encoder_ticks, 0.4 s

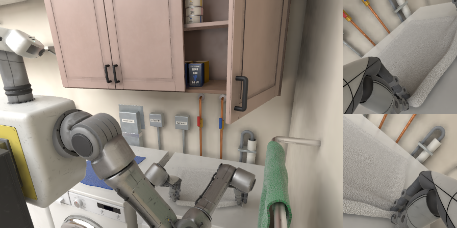R joints 2 31 18 92 41 -64 -19, 536 -583 32, 6 -1 -100, 100 6 6, 0, tips 17 41 134, 26 54 136, 5 54 136, -11 51 132. L joints 61 -13 -101 72 21 -80 109, 459 -294 32, 4 -1 -100, -99 15 -4, 0, tips 17 -39 135, 27 -53 135, 5 -55 135, -11 -51 131. Torso joints 888. Camera -328 -644 754, 87 38 -32, 39 -92 -5
2069,2399,2251,3092,2519,1324,1828,0,17,41,134,26,54,136,5,54,136,-11,51,132,2747,1897,897,2871,2285,1143,3293,0,17,-39,135,27,-53,135,5,-55,135,-11,-51,131,888

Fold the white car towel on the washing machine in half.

2029,2402,2282,3247,2449,1233,1946,0,23,82,112,18,30,123,6,39,128,-11,51,132,2817,1942,946,3017,2326,1072,3276,0,20,-73,120,20,-35,127,5,-45,130,-11,-51,131,888
